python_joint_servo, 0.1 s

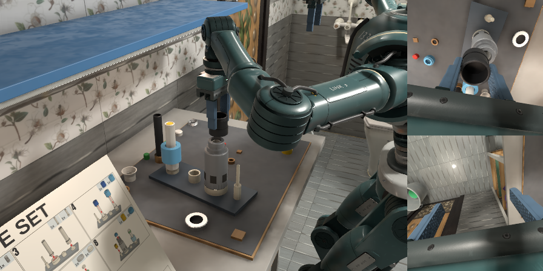R joints 138 70 -100 120 -57 111 -125, 309 -298 1191, 0 0 -100, 0 100 0, 110. L joints 89 65 -73 115 -83 104 -138, 396 289 1060, 0 0 -100, 15 99 0, 43. Torso joints 414. Base. Camera 67 1016 1427, 40 -79 -46, -89 -45 -1
right.servo_j([2.406, 1.220, -1.749, 2.092, -1.000, 1.943, -2.185])
right.gripper.move(0.110)
left.servo_j([1.549, 1.136, -1.279, 2.010, -1.457, 1.819, -2.402])
left.gripper.move(0.043)
torso.move(0.414)
base.move(0.000, 0.000, 0.000)

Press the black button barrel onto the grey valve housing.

left.servo_j([1.540, 1.184, -1.273, 2.009, -1.462, 1.822, -2.453])
left.gripper.move(0.033)
